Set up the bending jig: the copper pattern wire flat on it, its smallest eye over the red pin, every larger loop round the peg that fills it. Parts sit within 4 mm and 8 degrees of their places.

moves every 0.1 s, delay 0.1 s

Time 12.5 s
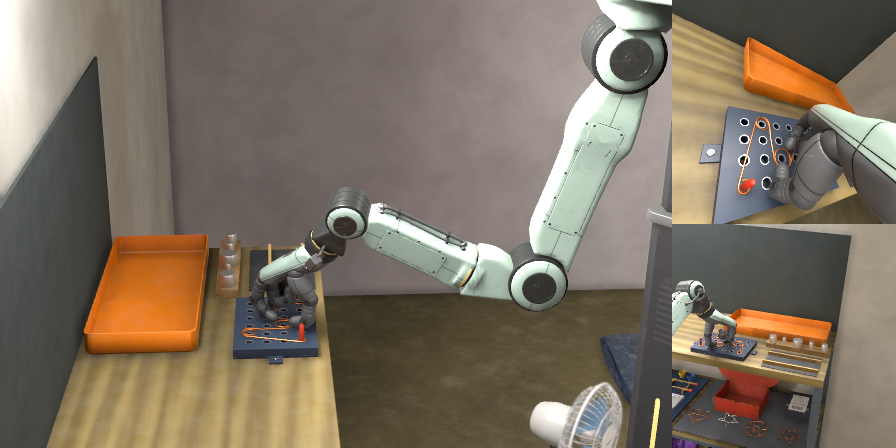C522 R480724689502600498414502550013t523534629i523579630m508553577r487550569e589694677

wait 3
Rt499502499i500498499
Rt500500499i500499500
Rt500499500i500501500
hold
Rt500498500i500502500
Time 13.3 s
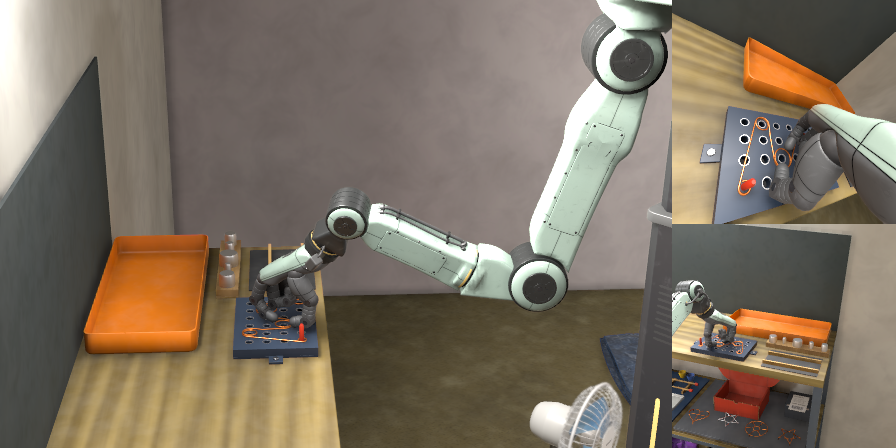C522 R480724689502600498414502550013t522533628i523579630m508553577r487550569e589694677

hold
Rt500496500i499505500
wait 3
Ri500501500
hold
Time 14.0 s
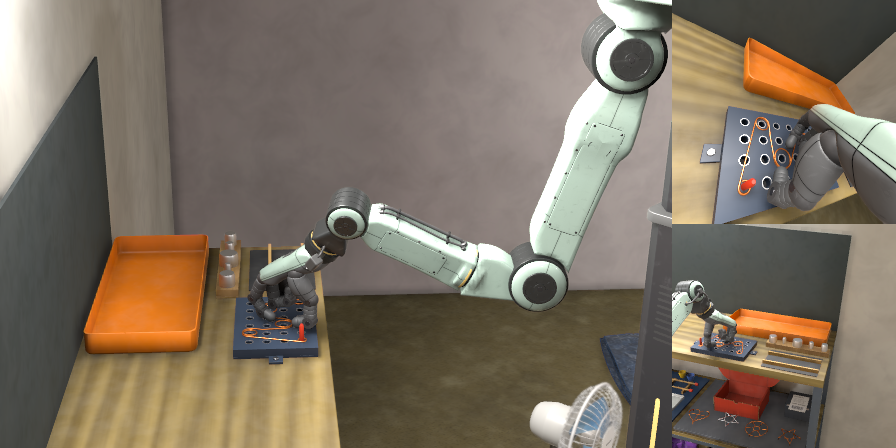C522 R480724689502600498414502550021t522529628i522585630m508553577r487550569e589694677

hold
R500495500
R500488500
R500478501m500499505r500499504
R499470502t500499500m500500507r500499506
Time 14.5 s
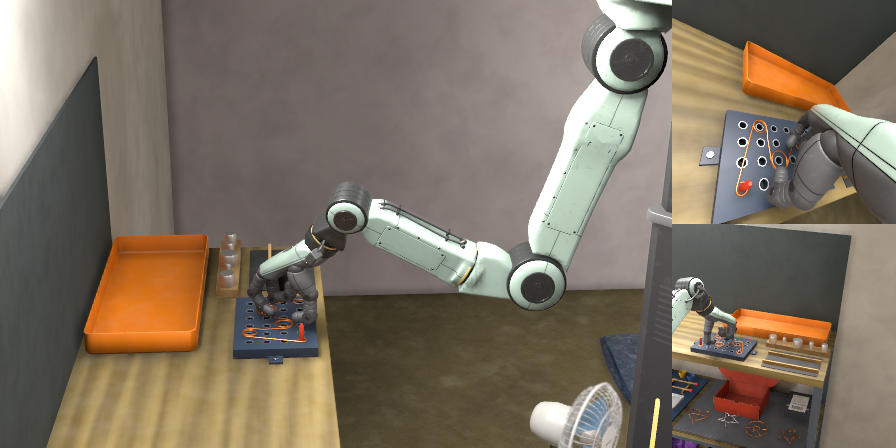C522 R480721689502600498414502550021t522529628i523585630m508553577r487550569e588694677

R494469508m500499508r500498507
R490474513m500500507r500499506
R490485513m500500505r500500505
R493494511r500500503
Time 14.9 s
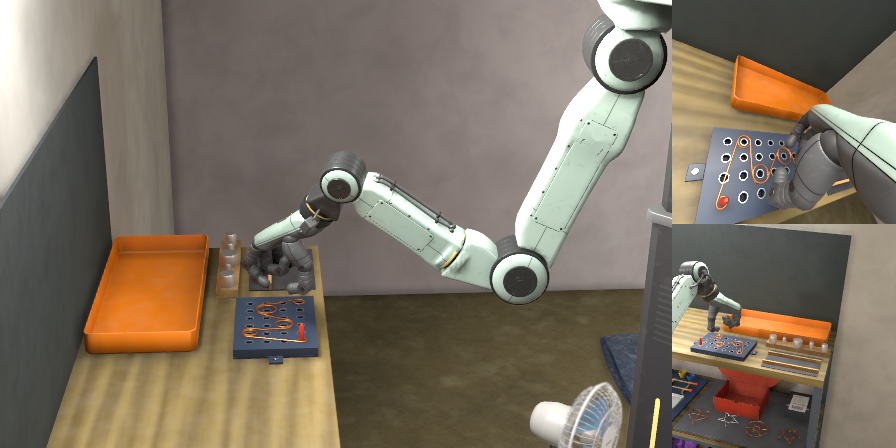C522 R477708693501600498414502550022t522528628i523585630m508552587r487548577e581692678

R496498506
Rm500500501
hold
R500500500
hold
